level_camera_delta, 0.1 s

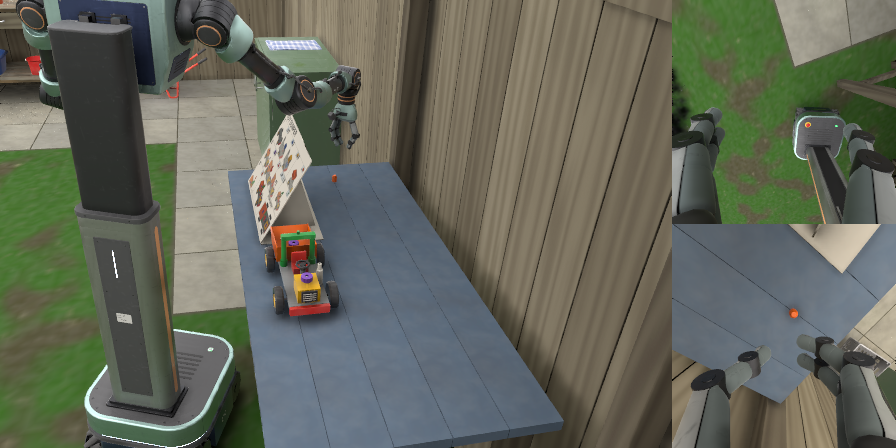R 60 828 1966, -1 100 0, -77 0 64, 27, tips 0 -23 145, 12 22 146, -12 22 147. L -778 789 2107, 0 100 0, 98 0 -18, 126, tips 0 75 145, 12 -74 147, -12 -74 147. Base. Camera 1778, 2 51 86, 100 -4 0

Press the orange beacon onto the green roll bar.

R500499498500500500499t500501500i500500500m500500500 L500499499500500500500 B509498516
